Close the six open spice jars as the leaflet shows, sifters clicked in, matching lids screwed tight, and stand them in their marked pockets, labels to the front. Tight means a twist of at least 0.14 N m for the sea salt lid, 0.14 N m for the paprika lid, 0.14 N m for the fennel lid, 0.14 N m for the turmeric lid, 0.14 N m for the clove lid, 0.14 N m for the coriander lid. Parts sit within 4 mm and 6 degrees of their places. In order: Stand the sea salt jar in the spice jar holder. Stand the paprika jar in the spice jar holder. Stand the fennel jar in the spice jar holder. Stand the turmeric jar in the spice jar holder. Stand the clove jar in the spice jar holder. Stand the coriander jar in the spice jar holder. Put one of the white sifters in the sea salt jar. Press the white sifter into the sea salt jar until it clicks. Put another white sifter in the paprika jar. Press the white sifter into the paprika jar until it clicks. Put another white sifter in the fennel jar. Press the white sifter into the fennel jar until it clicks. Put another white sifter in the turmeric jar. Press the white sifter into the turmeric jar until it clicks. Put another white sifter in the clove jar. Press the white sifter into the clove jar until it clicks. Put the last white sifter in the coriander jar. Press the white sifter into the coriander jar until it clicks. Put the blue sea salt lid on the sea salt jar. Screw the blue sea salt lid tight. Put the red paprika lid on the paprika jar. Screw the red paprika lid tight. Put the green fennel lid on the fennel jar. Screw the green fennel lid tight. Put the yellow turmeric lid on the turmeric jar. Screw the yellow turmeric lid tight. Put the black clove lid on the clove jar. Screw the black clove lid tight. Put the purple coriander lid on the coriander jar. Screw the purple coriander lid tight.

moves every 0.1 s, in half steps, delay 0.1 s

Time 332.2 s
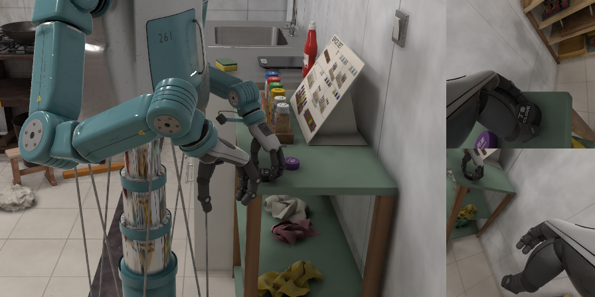C524 R499612456500600500586500551054t515512624i521581626m504581625e422591470 L527660578500600499428500570043t515485625i521427626m504428626e469601653

L500472500t501482497i500510498m500504498
L503444506t501481497i499511498m500505498
L515432542500494500500t501481496i499513497m500507498
L530434585500488500500
L538440610500482500500
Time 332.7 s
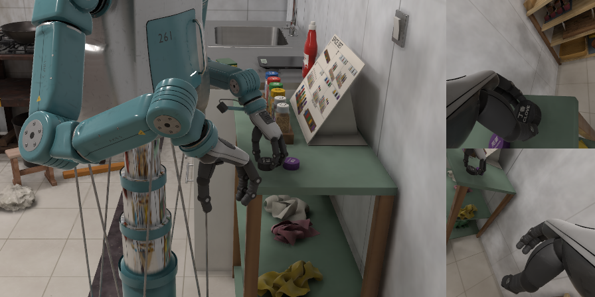C524 R499612455500600500586500551054t515512624i521581626m504581625e422591470 L529650581500600499427501568040t515482625i521427625m504428625e469599657

L540442616500478500500
L542444618502472500500
L543448620502466500500
L541452622500460500500
L539454624500452500500
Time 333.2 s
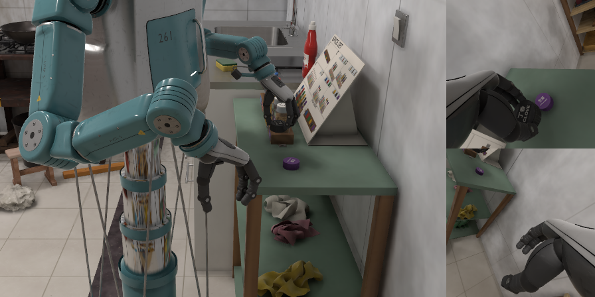C524 R499612456500600500586500551054t515512624i521581626m504581625e422591470 L538636609500600499415501553040t515482624i521427625m504428625e467585676

L531460627502440500500
L524468630502428502500
L512480632502418502500
L499496627502412500500
L493516606502418500500
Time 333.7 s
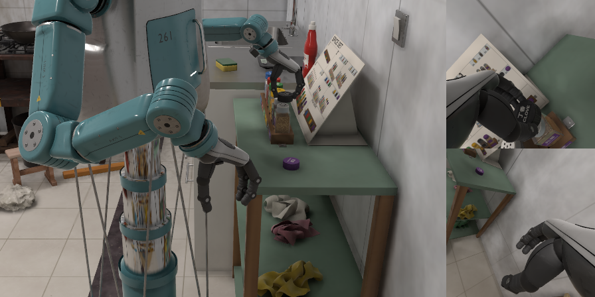C524 R499612456500600500586500551054t515512624i521581626m504581625e422591470 L547624646500600499400500495040t515482624i521427625m504428625e456581676

L489530578502432500500
L493526541502460500500
hold
hold
L500502498500498502500
